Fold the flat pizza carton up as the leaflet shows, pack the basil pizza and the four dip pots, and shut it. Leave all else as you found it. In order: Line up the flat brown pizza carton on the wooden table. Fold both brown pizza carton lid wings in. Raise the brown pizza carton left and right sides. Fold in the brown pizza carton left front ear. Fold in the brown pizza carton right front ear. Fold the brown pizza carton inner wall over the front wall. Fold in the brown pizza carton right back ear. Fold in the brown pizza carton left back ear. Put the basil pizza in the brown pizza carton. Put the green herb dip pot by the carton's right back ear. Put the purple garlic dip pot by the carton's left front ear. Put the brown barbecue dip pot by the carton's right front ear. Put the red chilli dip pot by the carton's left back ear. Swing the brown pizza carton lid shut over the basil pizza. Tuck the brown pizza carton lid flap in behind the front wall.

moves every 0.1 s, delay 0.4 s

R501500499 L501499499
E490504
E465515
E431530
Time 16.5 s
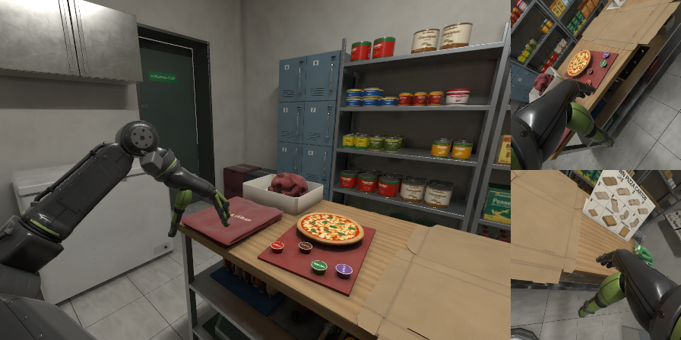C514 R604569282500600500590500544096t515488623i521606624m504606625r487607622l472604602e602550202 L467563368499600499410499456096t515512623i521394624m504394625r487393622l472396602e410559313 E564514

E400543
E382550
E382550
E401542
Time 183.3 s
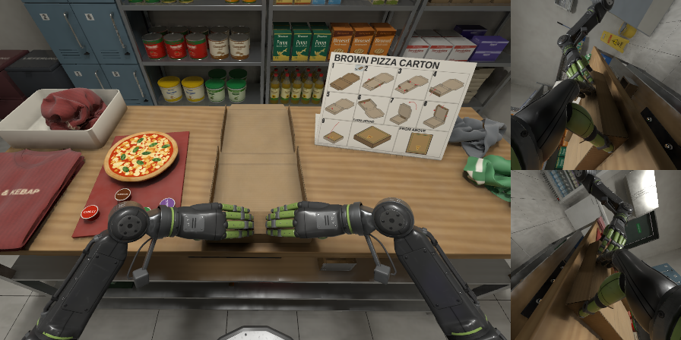C549 R522631317466587535406469488096t515488623i521606624m503607625r487607622l473601604e594620245 L482632316535583543406530518096t515520620i521394624m503396625r487393621l472395602e408622242 E500549

R495501507484508497500 L503501493513501498500t501481506
R495501506486509496500t503519504 L503502492515500498500
R495501505488508496500t503518504 L504503493516499500500t499481506
R495502504490507497500t504517504 L505504494515497501500t500481506
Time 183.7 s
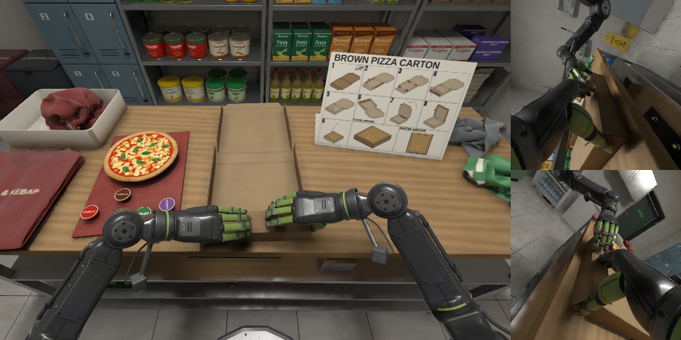C549 R521631319468594515406467503096t514489623i521606624m504607626r487607622l473601604e591620253 L481632315539577550408532522096t516520620i521394624m504394626r487393621l472395602e407622237 E500549

R495502502493504498500t506516503m498494500 L508505497512493503500t501481506e516505475
R495501500497502498500 L509506499510490505500t503480506e523508477
Rt508516504 L509505498506493504500
R496500498 Lt507480506
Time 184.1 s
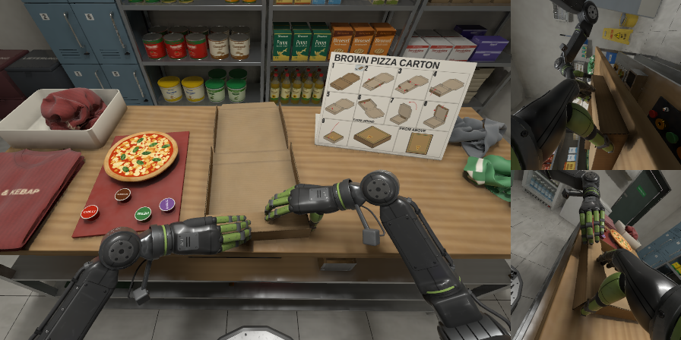C549 R521632322473596502405473517096t512490623i521606624m505607626r487607622l473601604e589619258 L481632314537564567407525527096t513519620i521394624m504394625r487393621l472395602e407622227 E500549

Rt509517504 Lt508481506
Rt510519504m499497501
Rt510519505 Lt508481506
Rt510519505m499498502 Lt509480506i499501501
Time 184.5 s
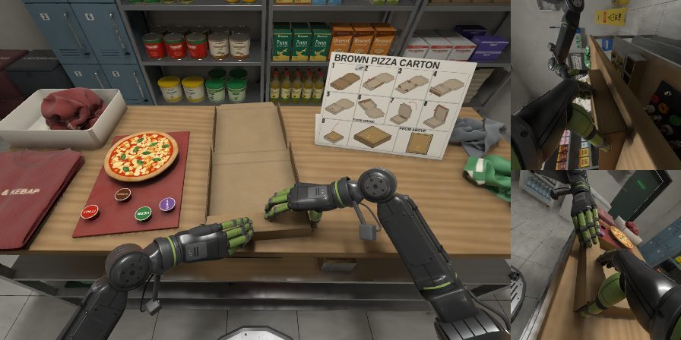C549 R521632322473596501405474519096t512487622i521606624m504605625r487607622l473601604e589619259 L482633315526559576403517520096t511516621i521394624m504394625r487393621l472395602e412624222 E500549

Rt510519505 Lt510479506
Rt510520505m499498501 L506503498499499498500t510479506
R495501497t510520505m499498501 L503502498t510479506i499502500
R495503497 L499500499500499499500t511479506
Rt510520505m499498501 L498499499501498500500
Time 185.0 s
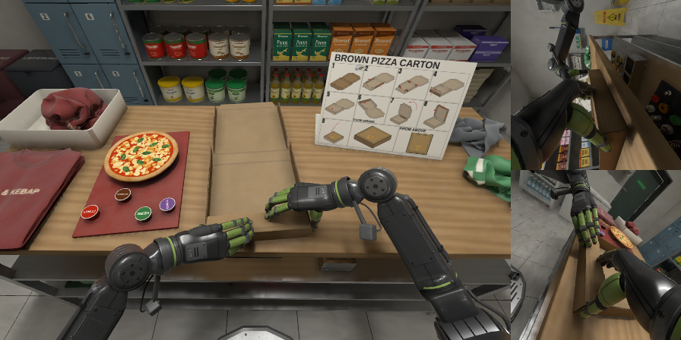C549 R521632322473596501405474519096t514486622i521606624m504605625r487607622l473601604e589619259 L482633315526559576403516520096t512517621i521393624m504393625r487393621l472395602e412624222 E500549

L500500499
Rm498497500
R495501498 Lt508481505
Lt508480505i496502501
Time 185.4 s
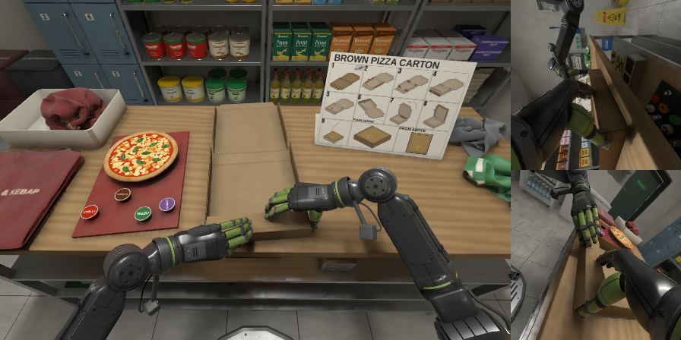C549 R521632322473596501405474519096t515488623i521606624m504607626r487607622l473602604e589619259 L480632315526559577403516520096t515514622i522394624m504394625r487393621l472395602e411623221 E500549

Rt499491496m500500501l501500500
Rt498481491l500500501 Lt507479505
Rt498481490m501500500 Li496504501
Rt496489493 Lt505485503i497505502
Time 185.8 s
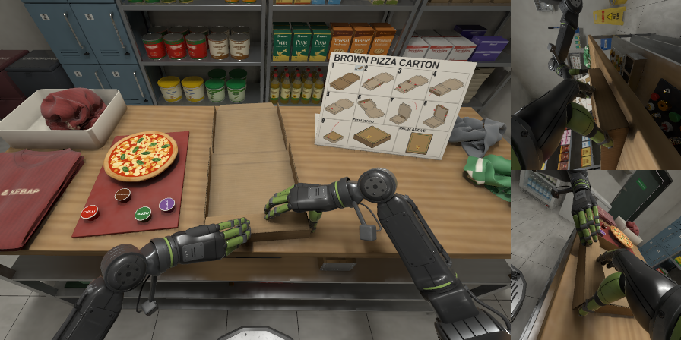C549 R521632322473596501405474519096t516489623i521606624m503608625r487607622l473602604e589619259 L480632315525558577403515520096t516514622i523394624m504394625r487393621l472395602e411623221 E500549

Rt495497496l500501500 Lt504489502i498506502
Rt496503501 Lt503491502i500506502
Rt499503502m500499501 Lt503493501i500506502
Lt502494501i501505502
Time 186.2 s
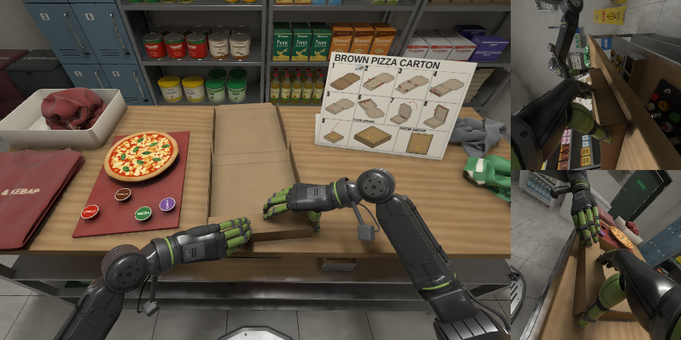C549 R520632322473596501405474519096t512469614i521606624m503608625r487607622l473601604e589619259 L481632315525558577403516520096t518505625i519392623m504394625r487393621l472395602e412623221 E500549

Lt502495501i501505502
Lt501496501i502504502
Lt501496501
Lt501497501i502504502
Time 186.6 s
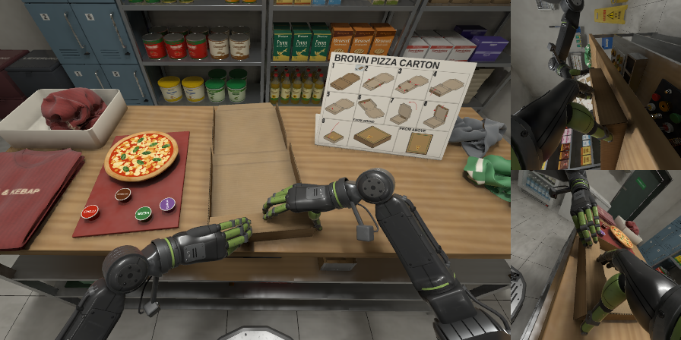C549 R520632322474596501405474520096t508470613i521606624m504609625r487607622l473602604e589619259 L481632315525558577403516519096t518506625i518394624m504394625r487393621l472395602e412623221 E500549

Lt501497501
R500502500499498499500 Lt500498500i502504501
R500502502499495499500 Lt500498500i502504502
R500502504499492499500t499500500 Lt500499500i502504502
R501502505499491499500t497501500 Lt499500500i502504502
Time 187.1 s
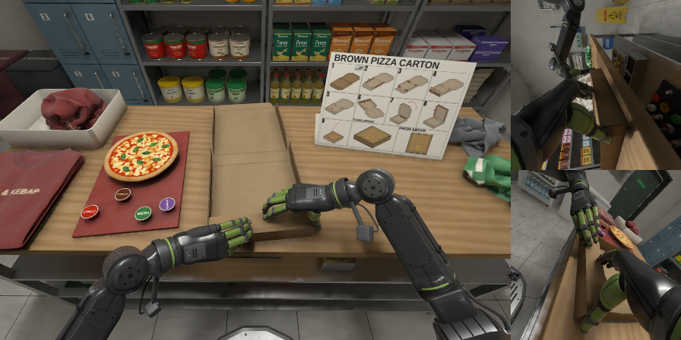C549 R520632322474596501405474520096t508471614i521606624m503609625r487607622l473602604e589619259 L481632315526558577403517519096t517508624i520394624m504394625r487393621l472395602e412623221 E500549

R501502505499491499500t497501500
R501502504500491499500 Lt499500500i502503501
R500502504500492499500 Lt499500500
Li502503501
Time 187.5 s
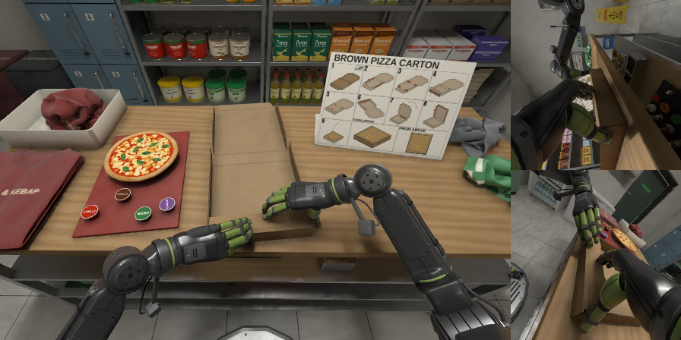C549 R520632324474596498404474511096t507471614i521606624m503609625r487607622l473602604e588618263 L481632315526558577403517519096t517509624i521395624m504394625r487393621l472395602e412623221 E500549

Lt499501499
Lt499502499
Lt499503499
hold
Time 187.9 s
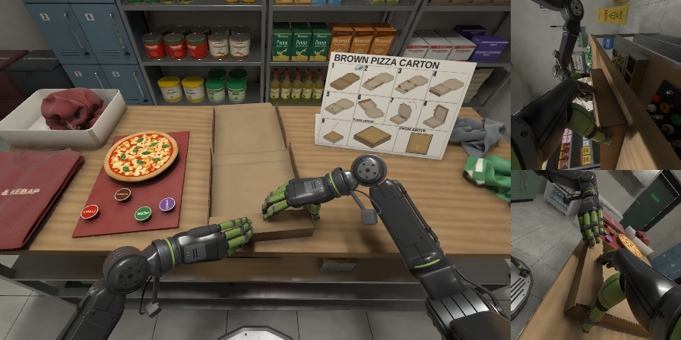C549 R520632325474596496404474501096t505472614i521606624m504608625r487607622l473602604e587616267 L481632314526558577403518519096t516509624i521395624m504394625r487393621l472395602e412623220 E500549

Rt502502502i499500500m500487501r500495501
Rt505508505i497500500m500461492r500472499l501485505
R501502499t508512507i495500500m502441470r501440477l504455500
Rt508512506m503444456r502441451l506439476
Rm504471459r505465447l505455453
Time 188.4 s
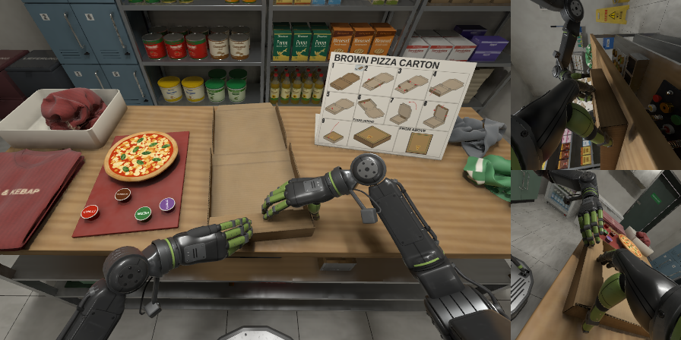C549 R520632325474596496404474501096t505472614i521606624m503608625r487607622l473602604e587616268 L481632314526558577403518519096t515512623i522395624m504394625r487393621l472395602e412623220 E500549

Rt505508503i499497501r503492467l504483460 Li499501500
Rt505507503r500499492l500499479
Rt505508503i499495502m500499497r500500498l500502494
Rt505508503i499494502r499500498l501500496 Lt501498501i499501500
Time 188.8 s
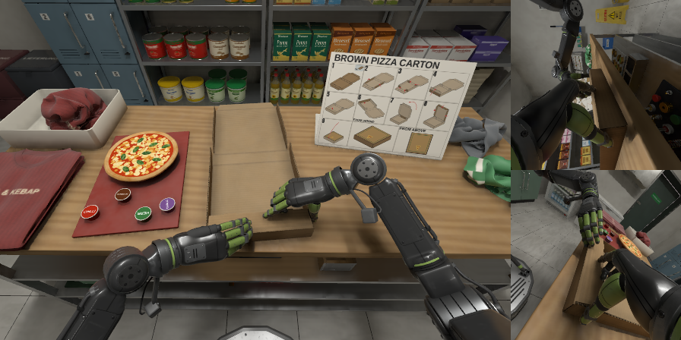C549 R521632325474596496403474501082t511482620i516609623m506547590r490542588l477545594e587616267 L481632315525558577403517519096t515513623i523396625m504394625r487393621l472395602e412623220 E500549

Rt505509503i498493502 L500500500500500500500i498502501
Rt505509503i498492502 Lt501497501i498504501
Rt504510503 Lt501496501
Rt505510503i499494502 Lt502496501
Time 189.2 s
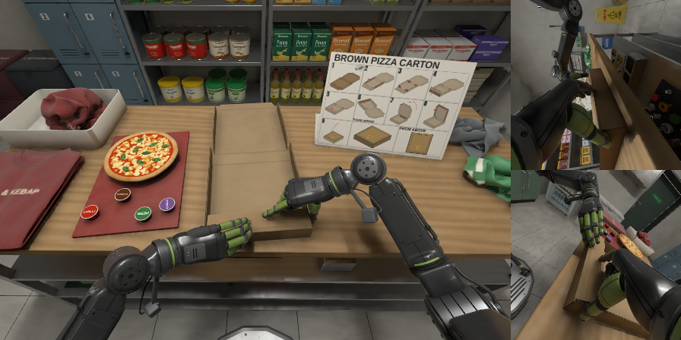C549 R521632325474597496403474501078t513484621i516610622m507544575r490540568l478539561e587616268 L481632315525558577403517519096t514514622i522396625m504394625r487393621l472395602e412623220 E500549

Li499504501
Rt504510503 Li498505501
Rt504510503 Li498506502
Rt504511503 Lt501496501i498506501
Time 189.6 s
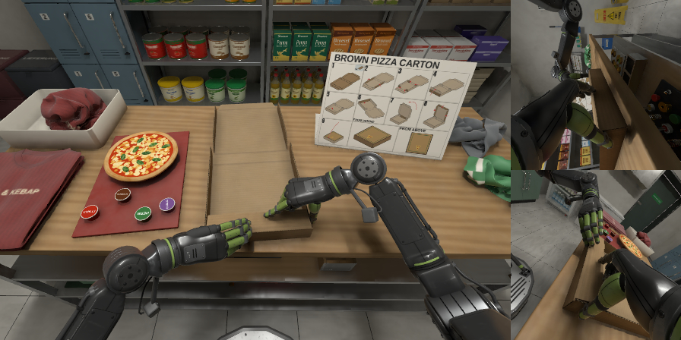C549 R521632325474596496403474500074t514485622i515605624m506543575r490540566l479539560e587616268 L481633314526558577403517520096t515513622i521397625m504394625r487393621l472395602e412623221 E500549

L500499501t501495501i499506501
Lt501494501
Rt504509502 Lt501494501i499507502
Rt504508502i501495502 Li498509502
Rt504507501 Lt501496501
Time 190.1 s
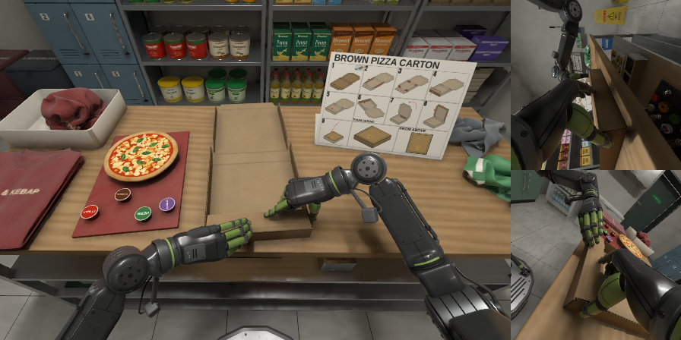C549 R521632325474596496403474500073t515487622i515605624m506543575r490540566l479539560e587616268 L481633314526558577403517520096t515514622i521399625m504394625r487393621l472395602e411623221 E500549

Rt503505501 Li498508502
Li498508502
Rt503503501 Lt501495501
Li499507501
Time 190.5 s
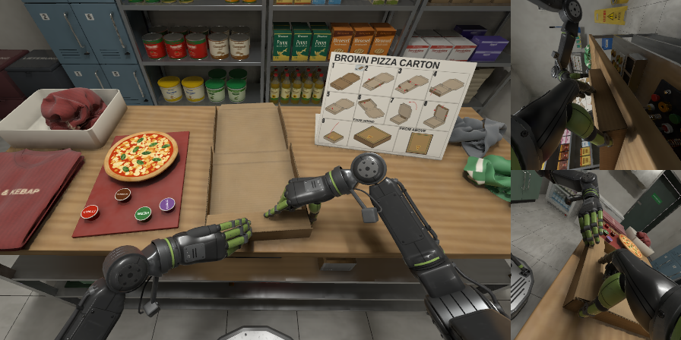C549 R521632325474596496403474501072t516488623i515606623m506543575r490540566l479539560e587616268 L481633314526558577403517520096t515513622i521400626m504394625r487393621l472395602e411623221 E500549

Li499506501
Rt502505501
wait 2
Li498507501
hold
Li498508502
Lt500495501
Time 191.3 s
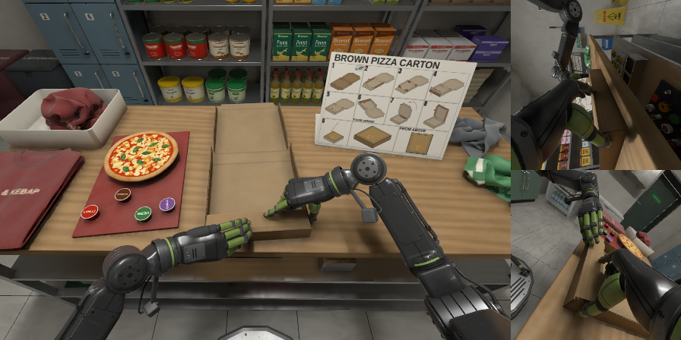C549 R521632325474596496403474501072t516488622i515606624m506543575r490540566l479539560e587616267 L481633314526558577403517520096t515512622i521400626m504394625r487393621l472395602e411623221 E500549

Ri501494502
Rt502505501
Ri501493502 Li499507501
hold
Li499506501
R499501498499500499500 L501500501
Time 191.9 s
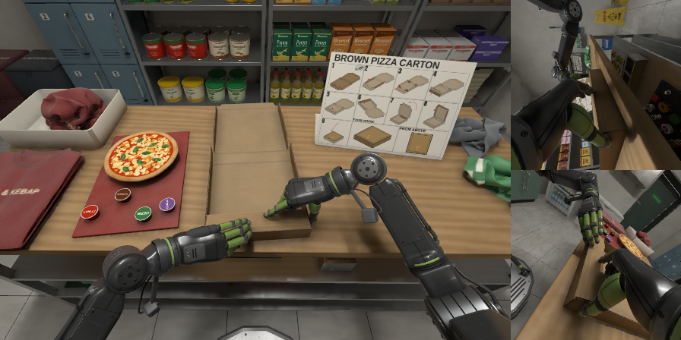C549 R521632325474596496403474501072t515488622i515607623m506543575r490540566l479539560e587616267 L481633314526558577403517520096t515512622i521400626m504394625r487393621l472395602e411623221 E500549

R498502498499500497500 L502500501500498500500i498507502
Rt502505501
L502500501i498507501
Ri501492503 Lt501495501i499506501
R500499500500500500500 L500499500500500500500i499504500
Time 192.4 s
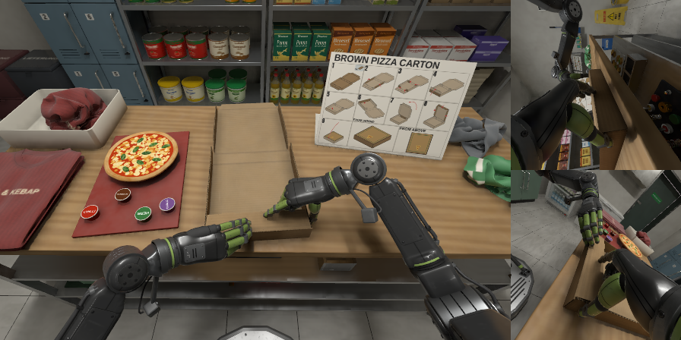C549 R521632325475597495403475501073t515487622i515606623m506543575r490540566l479539560e587616268 L481633315526558577403517520096t515513622i521400626m504394625r487393621l472395602e412623221 E500549

hold
Li499504501
Li499506502
Rt500506501 Li499507502
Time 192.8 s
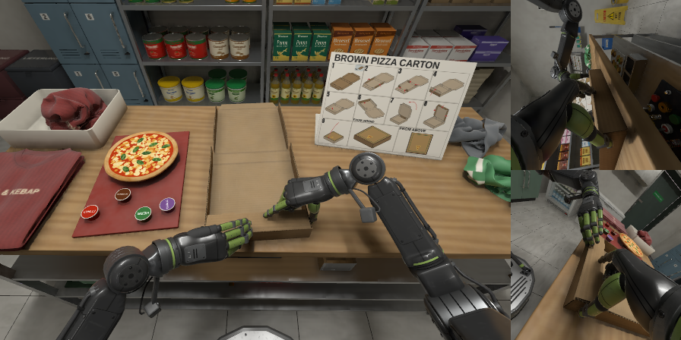C549 R521632325475597496403475501072t516487622i515605624m506543575r490540566l479539560e587616268 L481633314526558577403517520096t515513622i521401626m504394625r487393621l472395602e411623221 E500549

R499501499499500498500i500494502 L502500500500499500500i499505501
R498503498498500495500i499494502 L505501501501497501500i499504500
R496505497497500490500 L508502503501495501500i499502500
R494507498496499487500 L507502503501495500500
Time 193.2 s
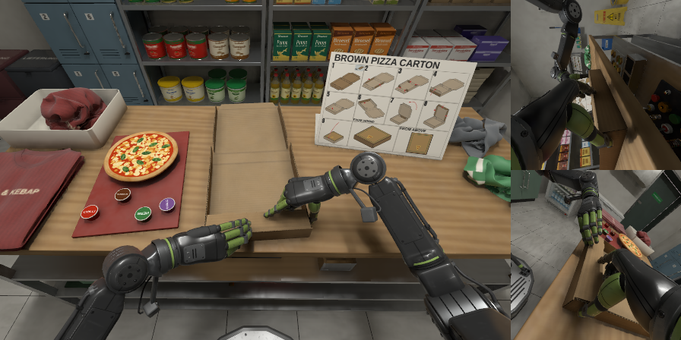C549 R521632325475597496403475501072t516487622i516605624m506543575r490540566l479539560e587616268 L481633314526559577403516520096t515512622i521401626m504394625r487393621l472395602e411623221 E500549

R494509498494497484500i501495502 L505502503500496500500
R494510497492495484500i502497501 Li498504501
R494509497492494486500t504506502i502498501 L504501503499497500500t503494502
R495507497494496491500t504507502
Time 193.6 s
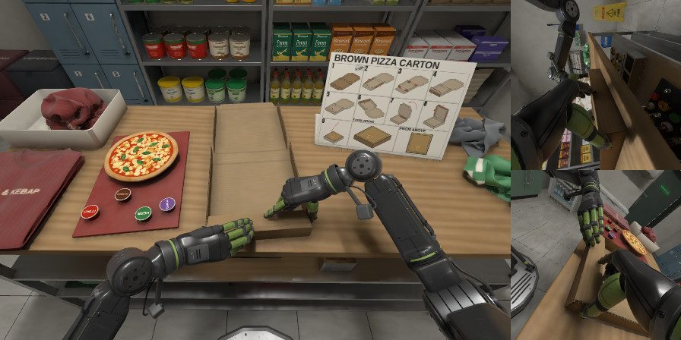C549 R520633326485599493401485501072t513486621i514603624m506543575r490540566l479539560e586615272 L482633315523557579403515517096t514514622i522400626m504393625r487393621l472395602e414624220 E500549

R496505497497498495500t503507502i502499501 Li497506501
Ri502500500
Ri503500500
Li497506501
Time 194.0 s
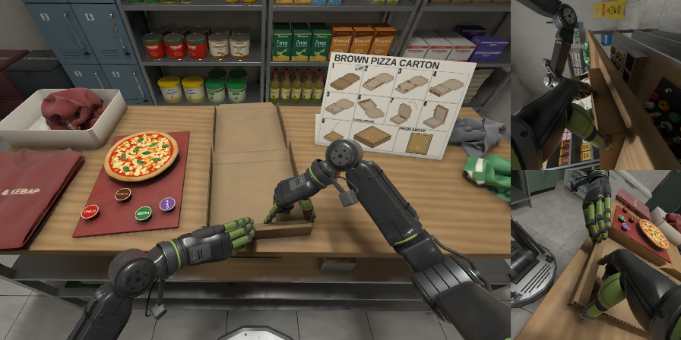C549 R520635325502599483400502496073t515485621i514603625m506543575r490540566l479539560e583611279 L483633315522558579402515516096t514515621i522401626m504394625r487393621l472395602e415625219 E500549

Ri503501500 Lt503492502
Ri503502500 Li496507501
Rt501508502 Lt503493502m501501500
R496503496i504502500
Ri504502500 Li496508502
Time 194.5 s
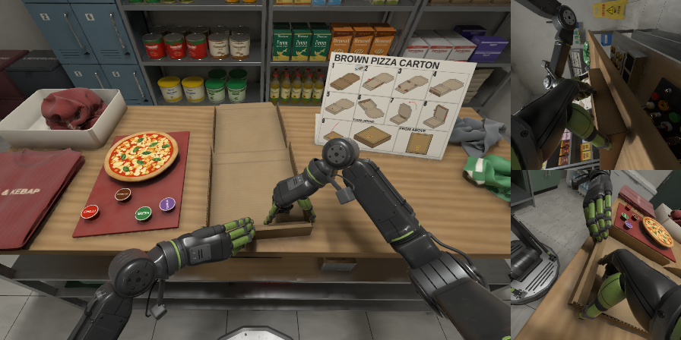C549 R520635325504598483400503496073t516485621i514603624m506543575r490540566l479539560e582611280 L482633315522558579402515516096t514515622i522401626m504393625r487393621l472395602e415625220 E500549

Li496509502
Rt500507502 Li496508501
Lt503493502i496506501
Ri504502499
Li495507501
